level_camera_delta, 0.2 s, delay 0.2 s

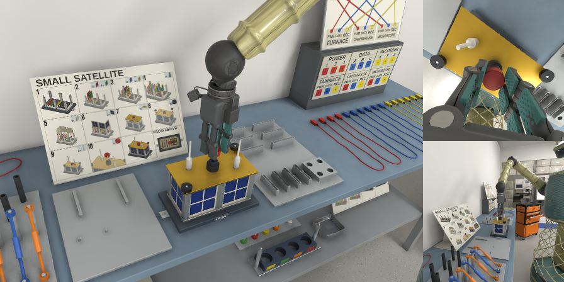R 55 524 721, 0 100 -1, 69 1 72, 31. Camera 1518, 5 57 82, 100 -9 0

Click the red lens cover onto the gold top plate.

R501506500500500500491
